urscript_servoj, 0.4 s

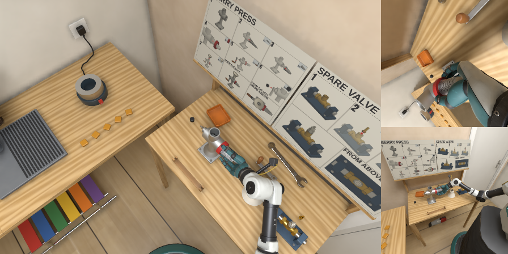R joints 22 22 91 -128 64 -60, 603 -153 983, 66 75 0, 28 -24 -93, 50, tips 15 14 124, 23 78 125, 4 81 126, -12 74 122, -28 76 110. Torso joints 348. Base. Camera 183 -70 1968, 45 6 -89, 12 -99 0
servoj([0.3914, 0.3866, 1.5964, -2.2341, 1.1120, -1.0523])
rq_move(122)
set_thumb([0.015, 0.014, 0.124])
set_index([0.023, 0.078, 0.125])
set_middle([0.004, 0.081, 0.126])
set_ring([-0.012, 0.074, 0.122])
set_little([-0.028, 0.076, 0.110])
set_torso([0.348])
set_base([0.000, 0.000, 0.0000])

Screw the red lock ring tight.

servoj([0.4645, 0.3917, 1.4825, -2.0917, 1.2652, -0.9047])
rq_move(162)
set_thumb([0.019, 0.049, 0.115])
set_index([0.020, 0.061, 0.122])
set_middle([0.005, 0.069, 0.122])
set_ring([-0.012, 0.069, 0.121])
set_base([0.000, 0.000, 0.0005])
